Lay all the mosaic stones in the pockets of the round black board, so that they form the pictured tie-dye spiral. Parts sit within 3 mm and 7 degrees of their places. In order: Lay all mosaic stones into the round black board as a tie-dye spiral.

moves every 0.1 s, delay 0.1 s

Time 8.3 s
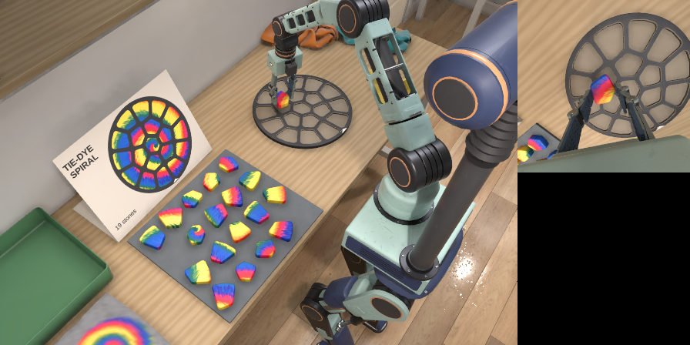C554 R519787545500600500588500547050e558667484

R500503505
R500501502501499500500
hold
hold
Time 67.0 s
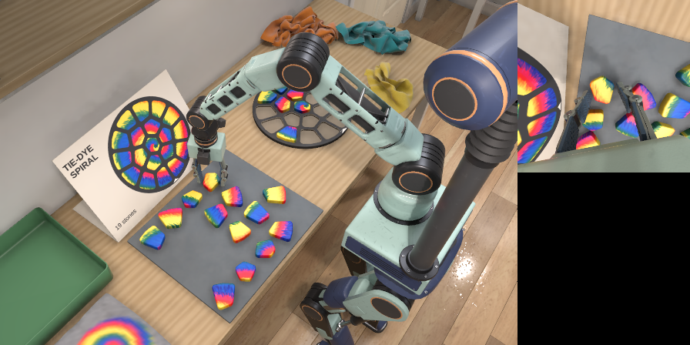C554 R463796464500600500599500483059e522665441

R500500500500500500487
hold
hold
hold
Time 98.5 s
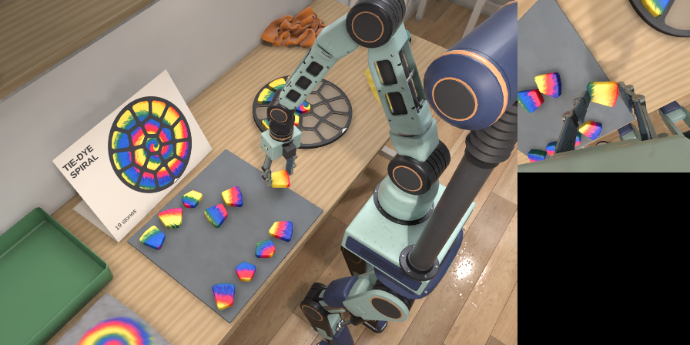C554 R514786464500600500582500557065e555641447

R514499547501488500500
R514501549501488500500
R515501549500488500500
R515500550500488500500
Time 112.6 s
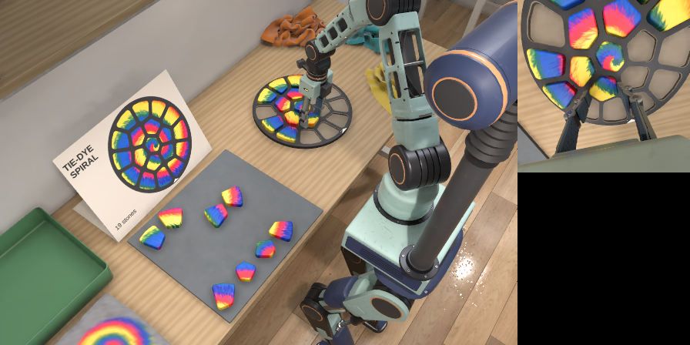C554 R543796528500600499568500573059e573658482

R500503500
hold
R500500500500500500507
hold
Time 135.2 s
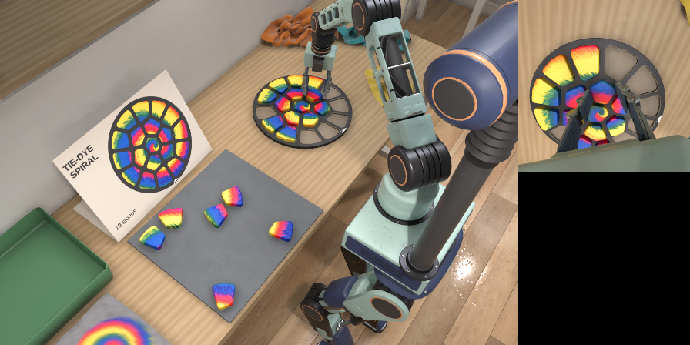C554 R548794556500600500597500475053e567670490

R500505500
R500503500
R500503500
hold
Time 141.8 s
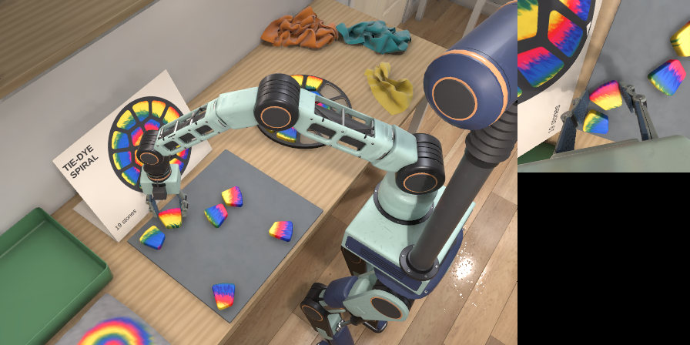C554 R435796436500600500600500502068e509681428

R500486500
R501482502500501501500
R505483504500502500500
R510484511500505500500
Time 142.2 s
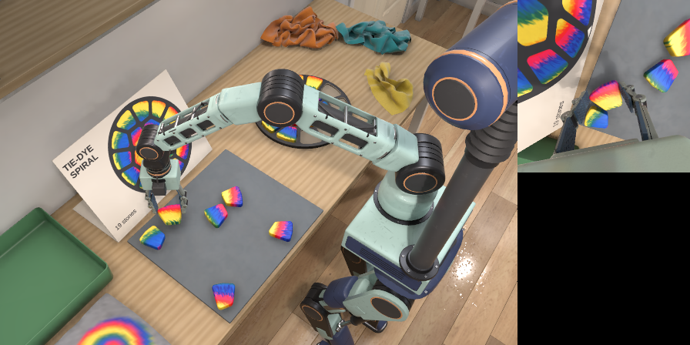C554 R436791436500600500600500501068e511678428

R517488518500507500500
R525492526500508500500
R531495532500509499500
R535497536500510499500
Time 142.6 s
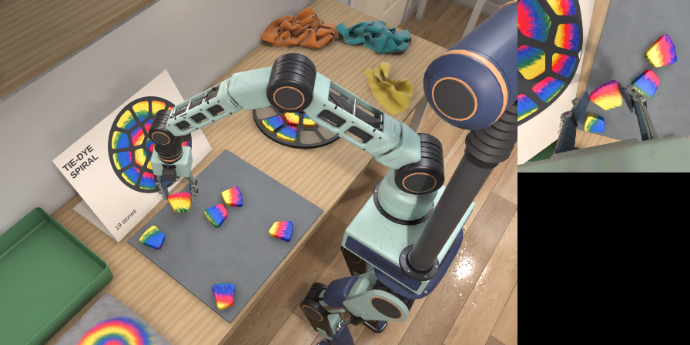C554 R443787443499600500600501492068e516670431

R538499539500510499500
R539500539500509500500e519483521
R540499540500509500500
R540499541500510499500
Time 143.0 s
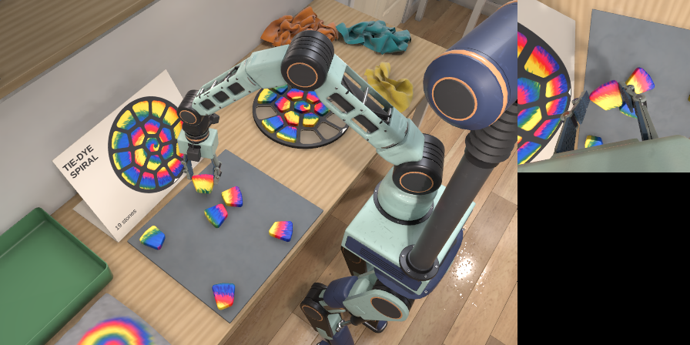C554 R461786462499600500597501476068e524662438

R538499539500510499500
R539500539500509499500
R540500540500509499500
R539500539500510500500
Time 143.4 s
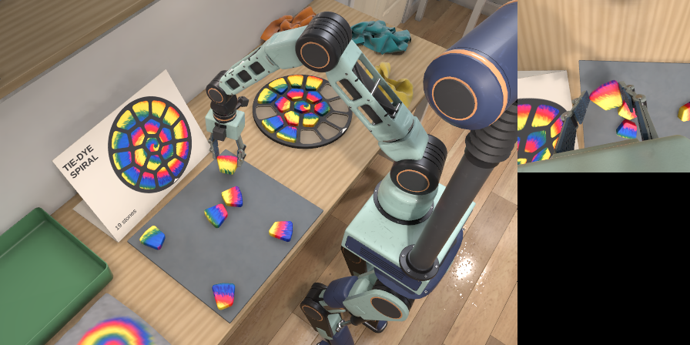C554 R478786479500600500593500462068e532656446

R539499540500510500500
R539499539500509499500
R539500540500509499500
R539500539500509499500
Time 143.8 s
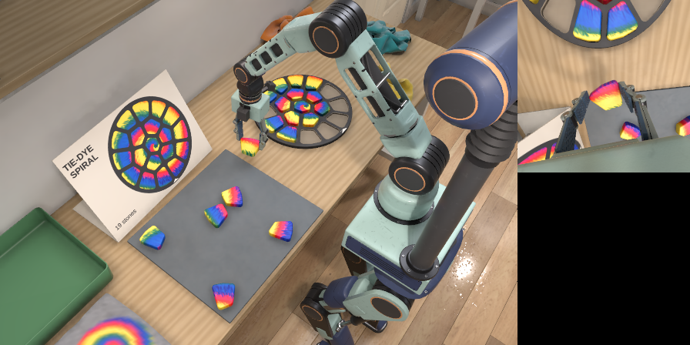C554 R495786496500600499586500449068e539654454

R540499540501510500500
R539500539501510500500
R539500540500510500500
R539500540500509500500
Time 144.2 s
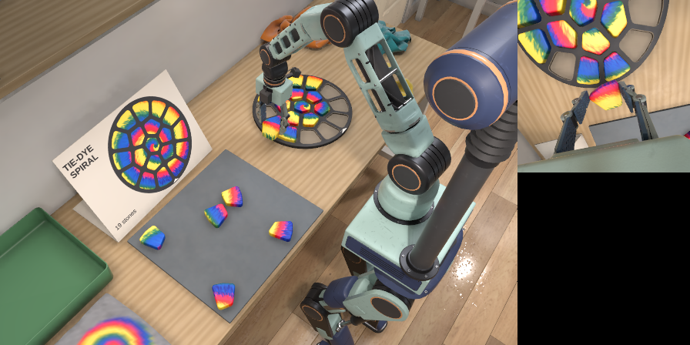C554 R510786512500600500579500439068e546654462

R539500539500509500500
R539499540501510499500
R539499540501510499500
R539500540500509500500e519510523
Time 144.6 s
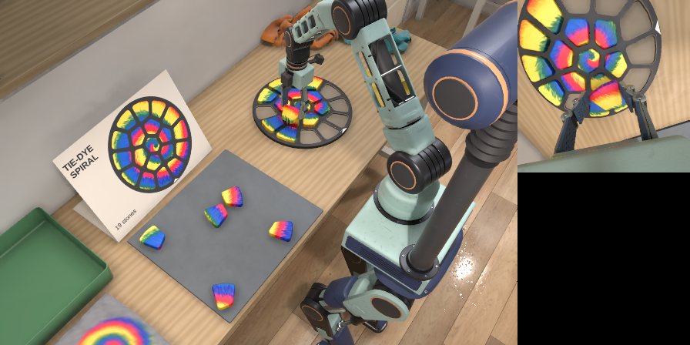C554 R527786529500600500569500428068e552656470

R539500540500509500500
R539500540501509500500
R537500538501509500500
R537501536501510500500
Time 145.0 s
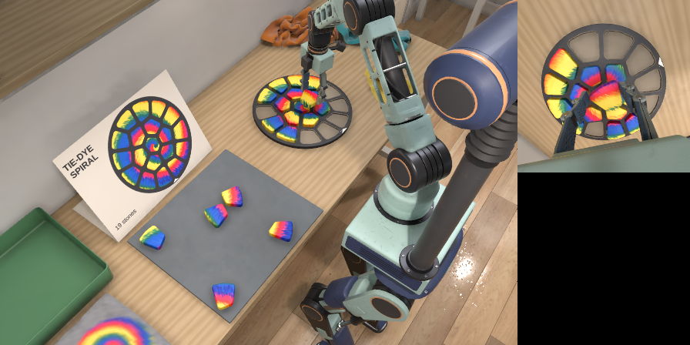C554 R544786547500600500559500419068e560661480

R533503534501510500500
R528505529501509500500
R522506523500508500500
R516507517500507500500
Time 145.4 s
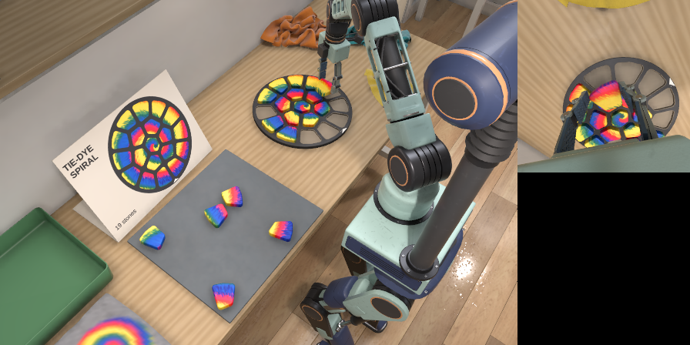C554 R558787561500600500546500411068e566669489

R512507512501505500500
R507505507501503500500
R503503503
R501502501
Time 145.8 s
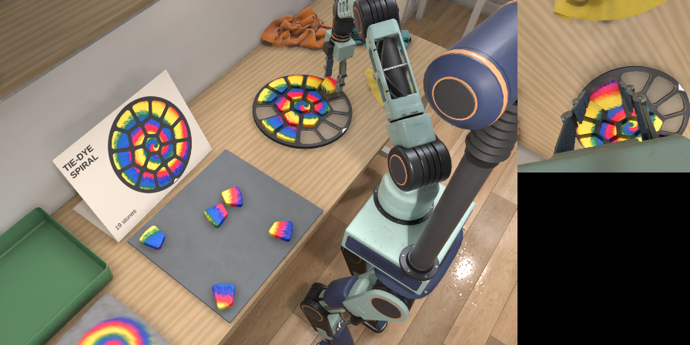C554 R564790567500600500539500408068e568674493

hold
hold
R500499500
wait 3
R500504500500501500500
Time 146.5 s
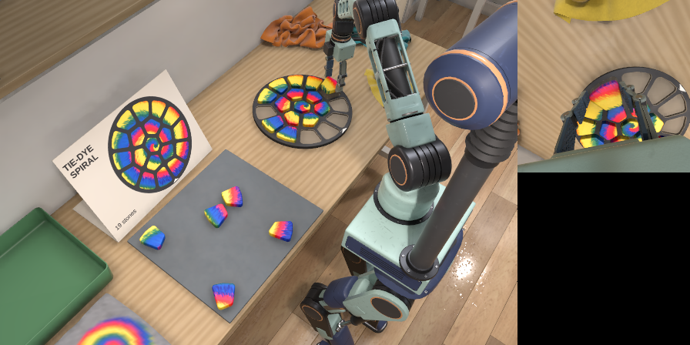C554 R564791567500600500539500408068e568674493

R500509499
R501511499
R500509500
R500507500
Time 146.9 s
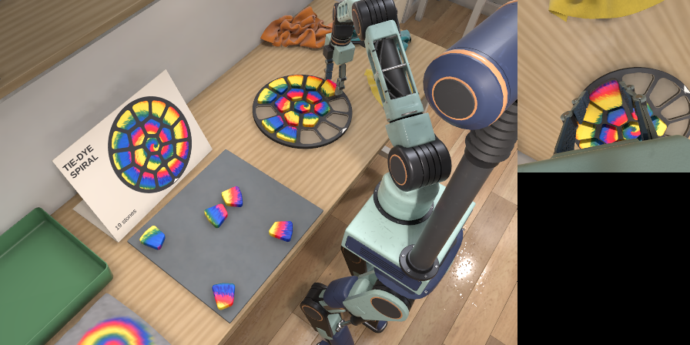C554 R564794567500600500538500407068e568676494

R500505500
R500504500
hold
R500501500
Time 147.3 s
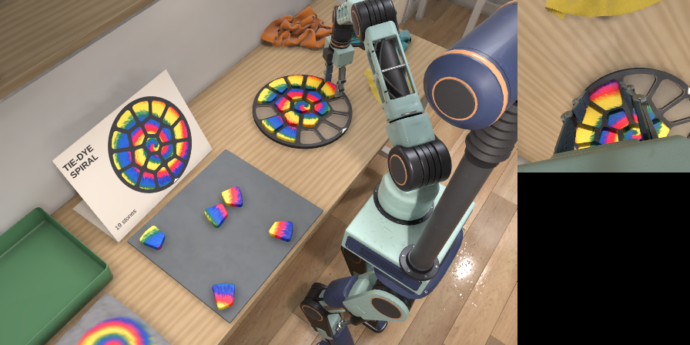C554 R564797567500600500538500407068e567677494

R500500500500500500507
hold
hold
hold
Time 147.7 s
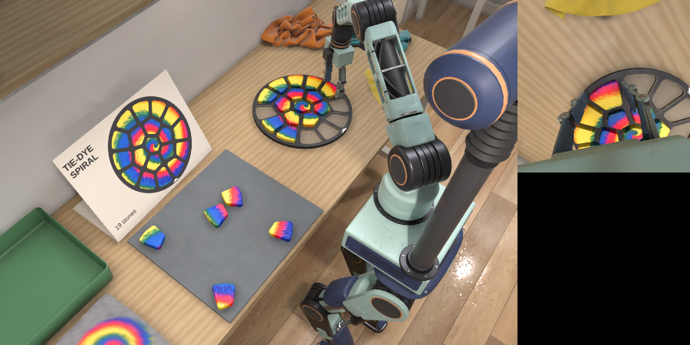C554 R564797567500600500538500407075e567677495

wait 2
R500494500
R500488500
R499484498500497500500
R497483495499494500500
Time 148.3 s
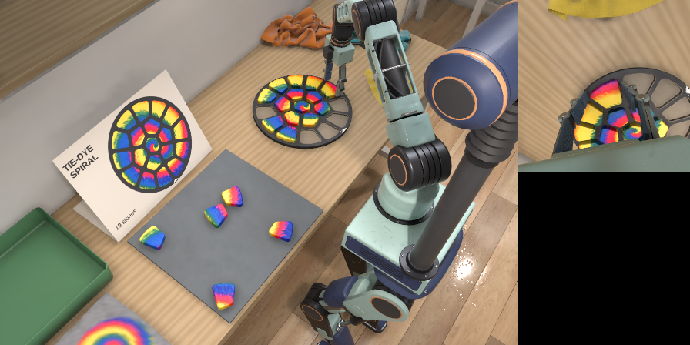C554 R564794567500600500538500407075e568676494

R492485488499488500500
R486489480500482500500
R480492472500478500500
R476494465500476500500
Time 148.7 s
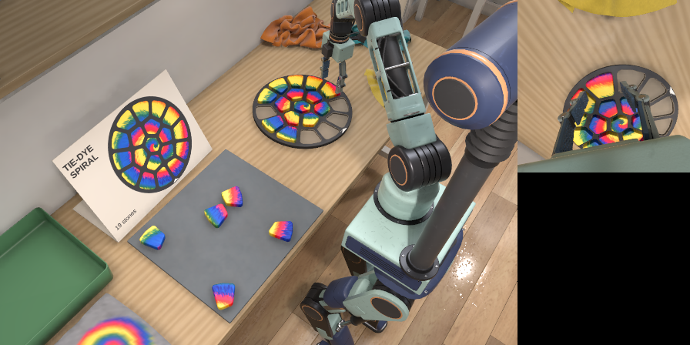C554 R561788562500600500554500416075e567669489

R472496460499474500500
R470498457499474500500
R470500457499475500500
R470500456499475500500
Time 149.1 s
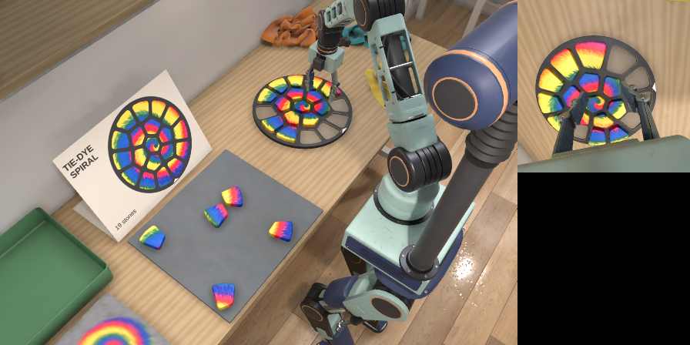C554 R551786548500600500579500438075e565659480

R470500456499475500500
R470500457500475500500e496487483
R469500456500474500500
R470499457499475500500
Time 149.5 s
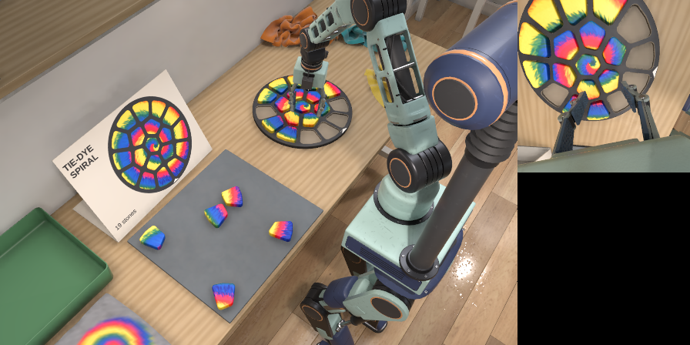C554 R538786528500600500596500472075e562652472

R469500456499475500500
R470500457499475500500
R470500457499475500500
R470500457499475500500
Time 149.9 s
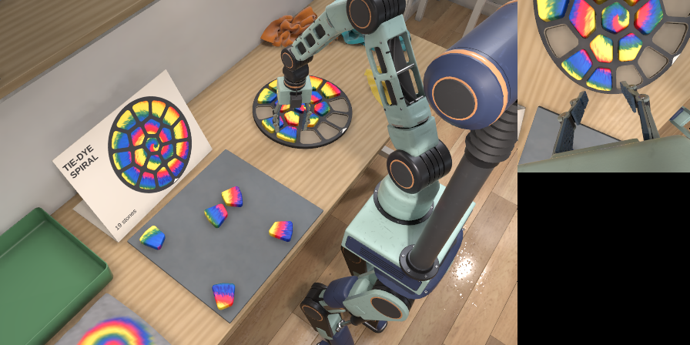C554 R523786507500600500599500516075e558648464

R470500457499474500500
R470500456500474500500
R469500457500475500500
R469500457499475500500
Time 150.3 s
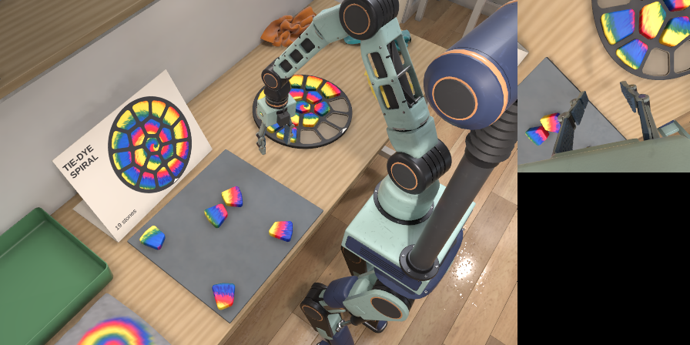C554 R510786488500600500585500552075e553647457

R469500457499474500500
R471500458499475500500
R472502460499475500500
R474504463500475501500
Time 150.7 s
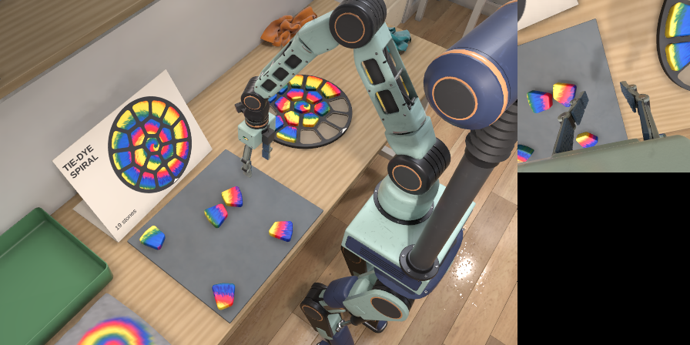C554 R496786469501600500559500581075e547647452

R477506469500476501500e488508499
R482507475499478500500e489509502
R487508483499481500500e490508502
R491508487500486501500
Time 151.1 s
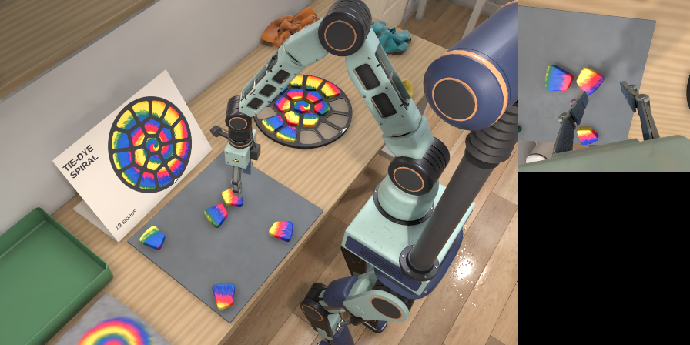C554 R486788456501600500527500596075e541651450

R495507492500491501500
R498505496499495500500
R499502499
hold
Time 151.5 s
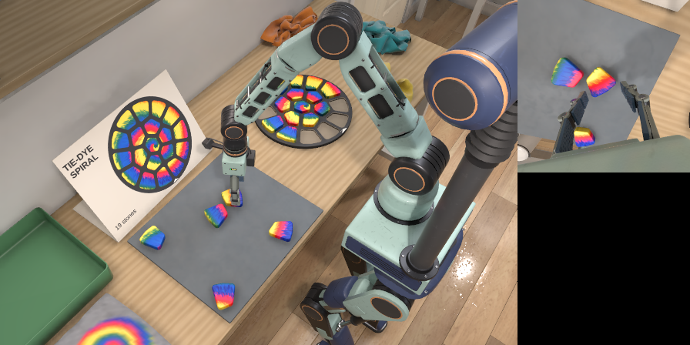C554 R484791452500600500511500599075e538653451

hold
R500500500
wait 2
R500505500
R500510500500499500500
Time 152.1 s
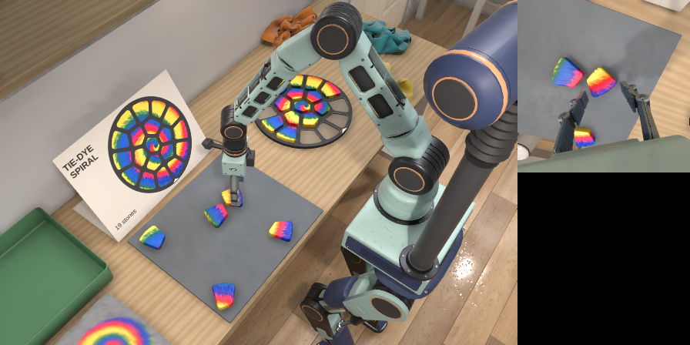C554 R484791452500600500511500599075e538653451

R499512500
R500510500
R500506500
hold
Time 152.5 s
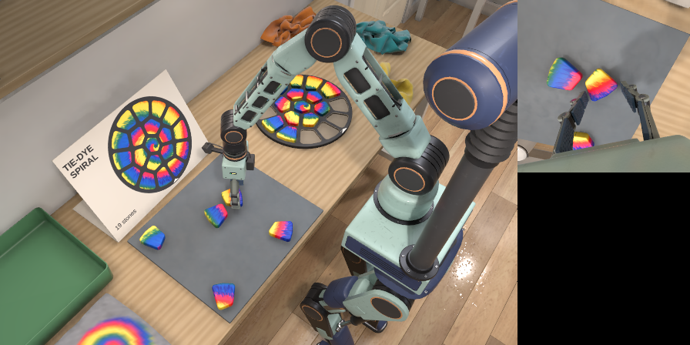C554 R483796452500600499510501599075e536656452

R500501500
R500500500501500500487
hold
R500500500
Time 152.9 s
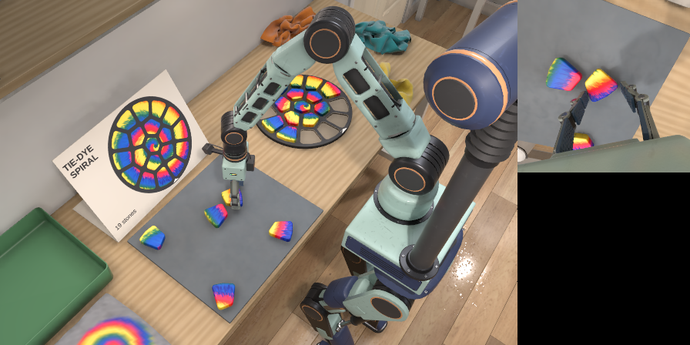C554 R483796452500600500510500599070e535656451

hold
hold
hold
R500494500
R500487501
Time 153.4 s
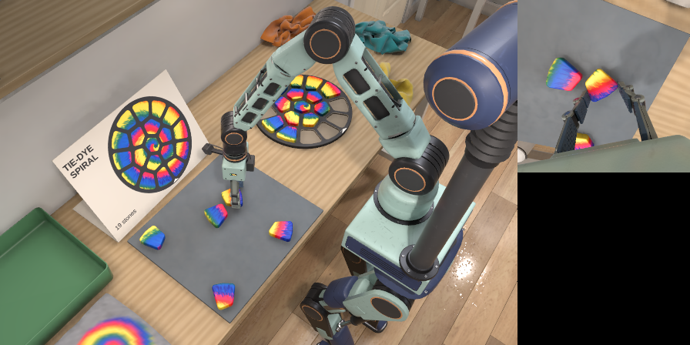C554 R483796452500600500510500599064e535656451

R501482502
R504481504
R510484510
R516489518499501500500
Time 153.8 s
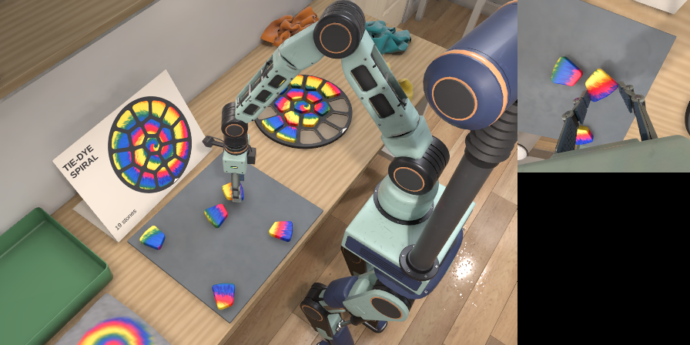C554 R485789453500600500510500599064e540652450

R523493526
R529496531500501500500
R533497535
R536499538500501500500
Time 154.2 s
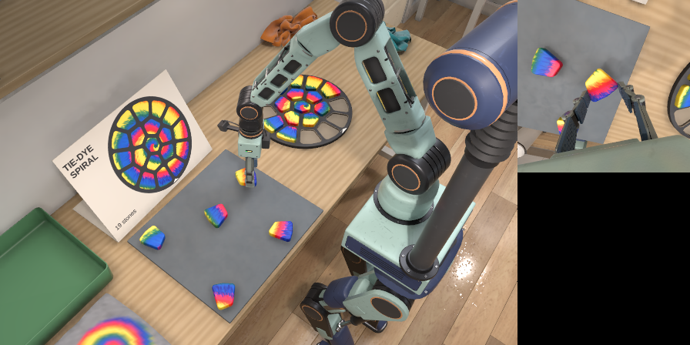C554 R496786465500600500512500599064e548648454

R536500540500502500500
R537500541
R537500539500501499500
R536499539
